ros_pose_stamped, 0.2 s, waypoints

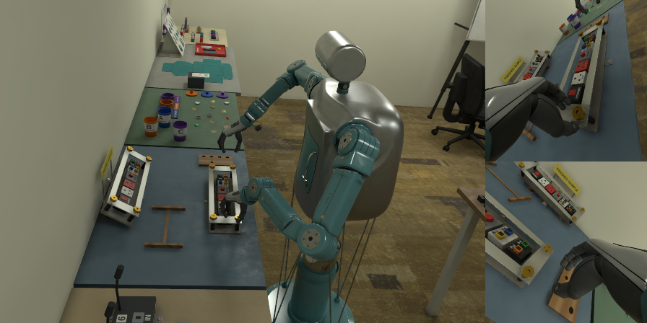R 379 -361 122, 0 0 -100, 100 0 0, 38, tips 15 20 124, 24 73 126, 7 73 126. L 381 69 73, 4 -4 -100, -71 71 -5, 36, tips 13 -22 124, 21 -73 125, 4 -73 125. Base. Camera 526 1341 1023, -11 -87 -49, -99 7 9
right_pose: {position: {x: 0.3786, y: -0.3606, z: 0.1218}, orientation: {x: 0.707, y: 0.707, z: 0.001, w: 0.000}}
right_gripper: {position: 0.0379}
right_thumb: {thumb_x: 0.0151, thumb_y: 0.0202, thumb_z: 0.1243}
right_index: {index_x: 0.0239, index_y: 0.0730, index_z: 0.1258}
right_middle: {middle_x: 0.0068, middle_y: 0.0733, middle_z: 0.1257}
left_pose: {position: {x: 0.3813, y: 0.0688, z: 0.0727}, orientation: {x: -0.383, y: 0.923, z: -0.023, w: 0.010}}
left_gripper: {position: 0.0362}
left_thumb: {thumb_x: 0.0129, thumb_y: -0.0220, thumb_z: 0.1242}
left_index: {index_x: 0.0215, index_y: -0.0729, index_z: 0.1249}
left_middle: {middle_x: 0.0037, middle_y: -0.0734, middle_z: 0.1255}
base: {forward: 0.0000, left: 0.0000, turn_left: 0.000}

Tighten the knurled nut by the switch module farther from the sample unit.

right_pose: {position: {x: 0.3790, y: -0.3611, z: 0.1215}, orientation: {x: 0.707, y: 0.707, z: 0.001, w: 0.000}}
right_gripper: {position: 0.0392}
right_thumb: {thumb_x: 0.0144, thumb_y: 0.0195, thumb_z: 0.1243}
right_index: {index_x: 0.0246, index_y: 0.0735, index_z: 0.1249}
right_middle: {middle_x: 0.0068, middle_y: 0.0732, middle_z: 0.1258}
left_pose: {position: {x: 0.3648, y: 0.0624, z: 0.0696}, orientation: {x: -0.383, y: 0.924, z: 0.000, w: 0.001}}
left_gripper: {position: 0.0370}
left_thumb: {thumb_x: 0.0148, thumb_y: -0.0208, thumb_z: 0.1247}
left_index: {index_x: 0.0214, index_y: -0.0728, index_z: 0.1248}
left_middle: {middle_x: 0.0037, middle_y: -0.0736, middle_z: 0.1255}
base: {forward: 0.0000, left: -0.0002, turn_left: 0.000}
